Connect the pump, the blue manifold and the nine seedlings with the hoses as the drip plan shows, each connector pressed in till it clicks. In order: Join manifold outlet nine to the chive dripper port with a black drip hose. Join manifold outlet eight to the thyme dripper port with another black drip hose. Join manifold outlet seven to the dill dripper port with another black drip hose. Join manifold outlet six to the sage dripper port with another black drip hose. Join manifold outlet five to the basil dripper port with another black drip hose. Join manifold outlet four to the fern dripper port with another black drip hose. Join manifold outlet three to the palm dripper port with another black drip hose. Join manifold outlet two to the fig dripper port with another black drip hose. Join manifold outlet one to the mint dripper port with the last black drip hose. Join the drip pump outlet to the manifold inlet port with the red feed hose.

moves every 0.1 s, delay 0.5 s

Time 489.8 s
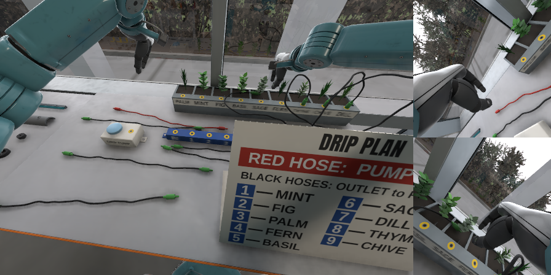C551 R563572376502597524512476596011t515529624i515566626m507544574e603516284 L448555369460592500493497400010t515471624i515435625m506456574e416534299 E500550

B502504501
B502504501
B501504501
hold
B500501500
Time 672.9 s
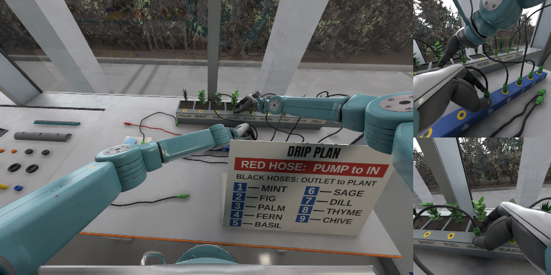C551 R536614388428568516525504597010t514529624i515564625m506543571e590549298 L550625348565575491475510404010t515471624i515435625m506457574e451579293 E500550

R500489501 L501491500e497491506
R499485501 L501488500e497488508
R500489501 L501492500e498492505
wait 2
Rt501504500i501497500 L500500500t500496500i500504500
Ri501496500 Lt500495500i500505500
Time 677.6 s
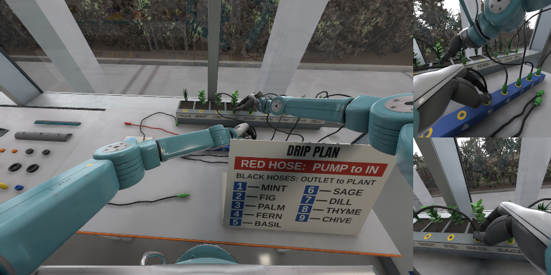C550 R537612389427566518526502596000t518538624i517553624m506544569e592549298 L550624348567574492475512404000t521461623i519445625m507455563e450578295 E500550

R512457495499500496500t500498500 L484463501500499503500t500503500m500500502e478478512
R512450493499499495500 L480460501500499505500i499496500m500500502e477475512
R511448491499499493500 L477462502499499506500i499498500m500499502e478474511
R509448488499498491500 L474468502499498508500e479474509
R505447485498497488500e501453483 L470477502499498510500i500501500e480475507
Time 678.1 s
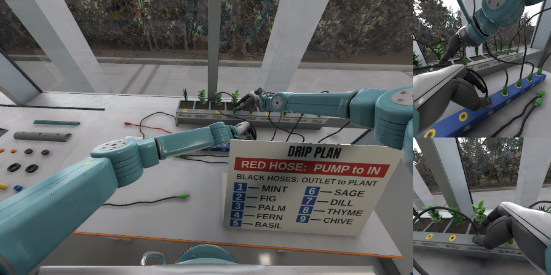C551 R537608388428567516525504597007t515531624i515563626m507543573e592544297 L550621347565576491475510404006t515469624i515438625m507457571e448576295 E500550

R502449482498497486500e502460481 L466485502499498512500i500503500e480477506
R500457482498497484500e501468483 L462492503499497514500e480479504
R499467482498497482500e499476487 L458497503499497516500
R497479483498497482500e496482491 L457501503499497516500i500501500
R497491486499498484500e494489496 L461503503499497515500
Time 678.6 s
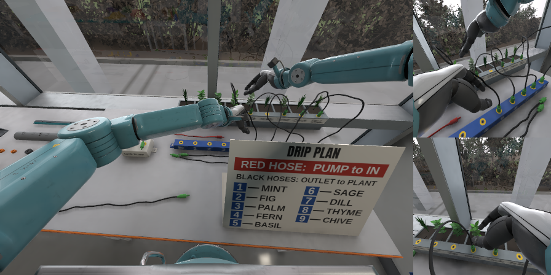C551 R543583384435575515525502597011t515529624i515565626m507544575e595518292 L538602348558581493477508403012t515472624i515432625m507456574e436564301 E500550

R498498493499499490500 L476503503499498509500
R499500498
L500501500
hold
hold
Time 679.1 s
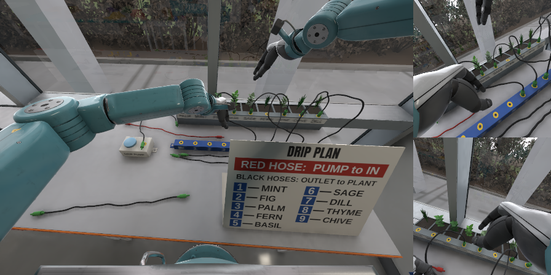C551 R544563374459591509520499598011t515529624i515565626m507544575e594501284 L517598350536593494481501402011t515472624i515435625m507456574e426553303 E500550

L500500500
hold
R500501500
hold
hold
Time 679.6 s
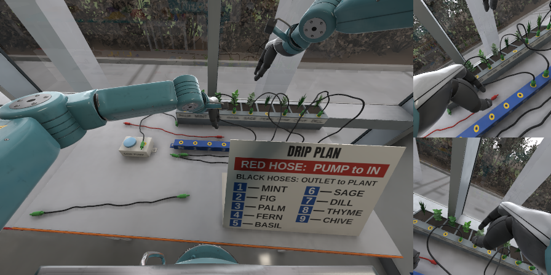C551 R544562372467594508519498598011t515529624i515565626m507544575e593499284 L510599351529596494483499401011t515472624i515435625m507456574e423551303 E500550

hold
B497502501
B491507503
B482514506
B472521510
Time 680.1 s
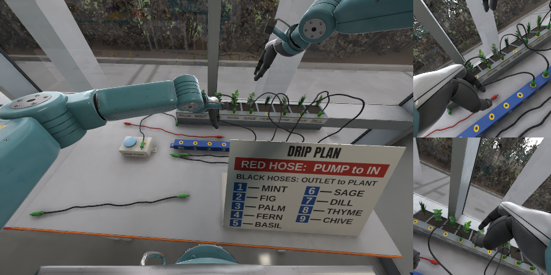C551 R544563372467594508519498598011t515529624i515565626m507544575e593499284 L510599351529596494483499401011t515472624i515435625m507456574e423551303 E500550

B464527514
B458531516
B453534517
B450536518
B449537519
B450537518
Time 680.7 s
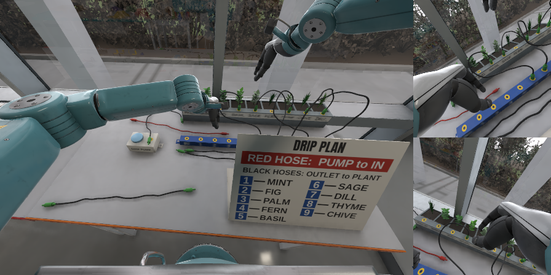C551 R544563372467594508519498598011t515529624i515565626m507544575e593499283 L510599350529596494483499401011t515472624i515435625m507456574e423551302 E500550

B454535517
B458531516
B464526514
B472521510
B481515507
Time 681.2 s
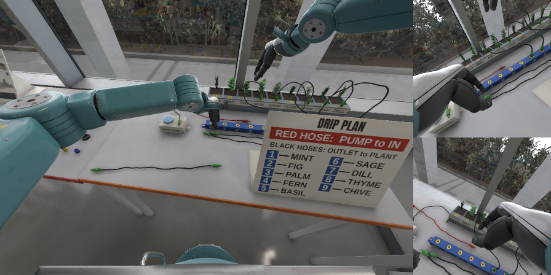C551 R544562372467594508519498598011t515529624i515565626m507544575e593499284 L510599351529596494483499401011t515472624i515435625m507456574e423551303 E500550

B490507504
hold
hold
R501501501
hold
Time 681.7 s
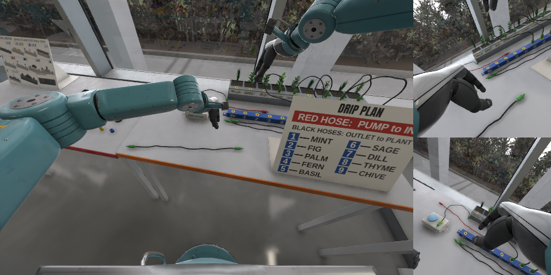C550 R544562372467594508519498598011t515529624i515565626m507544575e593499285 L511598351529596494483499401011t515472624i515435625m507456574e424551303 E500550

hold
hold
hold
R498504496500499494500e497499501 L484503501500499505500
R497510491499498488500e494499503 L468505503500498511500
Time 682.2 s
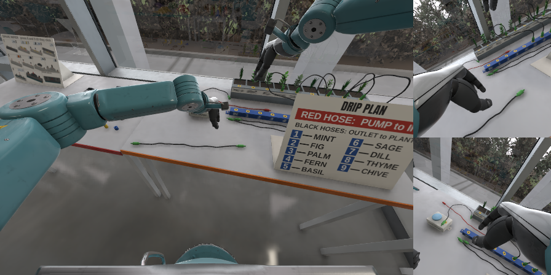C551 R544563372467594508519498598011t515529624i515565626m507544575e593499284 L510599350529596494483499401011t515472624i515435625m507456574e423551303 E500550

R495519489499498484500e491503507 L456508505501498515500
R495529490499498482500e489509512 L451511506501498517500
R494538491499498481500e489517516 L448514506501498517500
R493542491499498481500e488525520 L448514506501498517500
R493545491499498482500e488531521 L449515505501498517500
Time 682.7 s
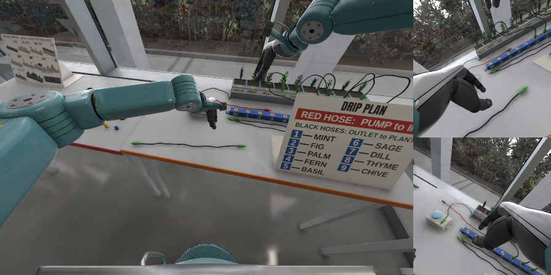C551 R544564371473596508518497598011t515529624i515565626m507544575e593499284 L506599351524597495484498401011t515472624i515435625m507456574e422551303 E500550

R493546492499498482500e486535521 L449515505502498517500
R494546491499499482500e484539521 L449516505502498518500
R493545490500499482500e479538518 L448516504502498518500
R493543489500499482500e474532515 L448516503503498518500
R493539488500499481500e473532512 L449515502504498518500
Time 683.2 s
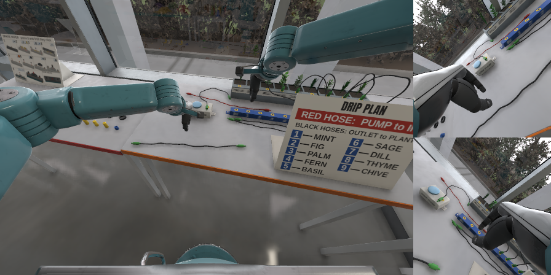C551 R542582365505600505513494599011t515529624i515565626m507544575e587506291 L479606354495600497488497401011t515472624i515435625m507456574e413547300 E500550

R493537487499499481500e473537510 L449515500504498519500
R493533487499499481500e473539507 L450514499505498519500
R494531485499499482500e474537504 L453516498505498518500
R495528486499500483500e475535501 L458517498505498517500
R496527489500500485500e478535498 L468520498505498515500
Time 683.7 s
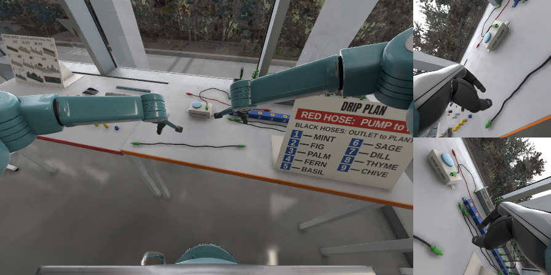C551 R540605360537593504509492599011t515529624i515565626m507544575e577524301 L450614357463593501493499400011t515472624i515435625m507456574e405546297 E500550

R497526492500499489500e482532497 L479521498504499511500
R499517496500499494500e490520497 L491515499501500506500
L497505500500500502500
R500501500500500500500 L500500500
hold
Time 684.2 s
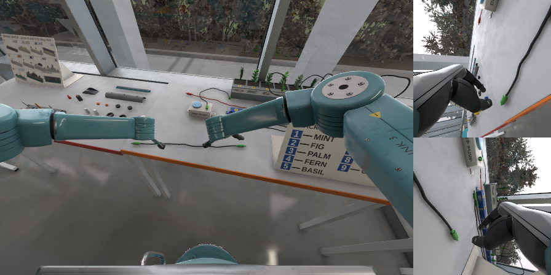C551 R538621353565576503505492600011t515529624i515565626m507544575e564544304 L424622356435576507496506400011t515472624i515435625m507456574e400549294 E500550

hold
hold
hold
R501499500
L501500501
